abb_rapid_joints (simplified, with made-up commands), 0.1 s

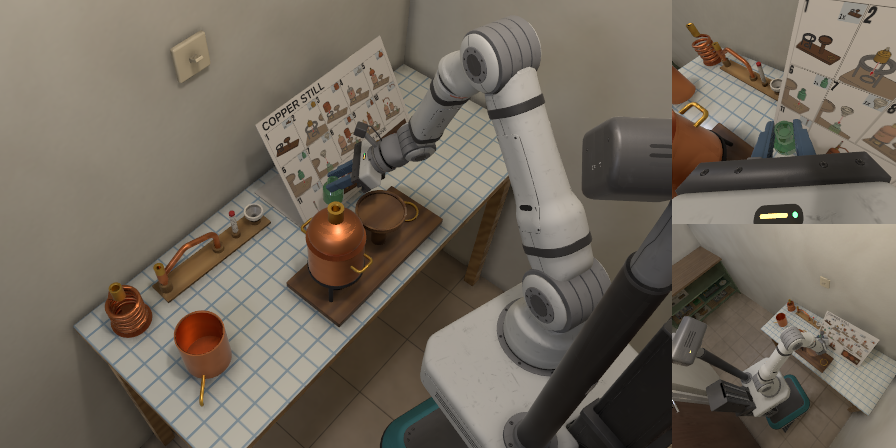R joints 1 37 123 106 42 27, 597 128 152, 45 63 -64, 81 -59 -1, 25. Torso joints 501. Base. Camera -214 616 1258, 51 -31 -80, -52 -85 0
MoveAbsJ [1.5,37.0,122.5,106.1,41.6,26.7], v10, fine, tool0;
g_MoveTo 25.3;
Set_torso [500.9];
Set_base [0.0,0.0,0.0];

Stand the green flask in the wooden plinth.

MoveAbsJ [0.9,35.6,125.8,119.3,39.2,22.0], v600, fine, tool0;
g_MoveTo 21.2;
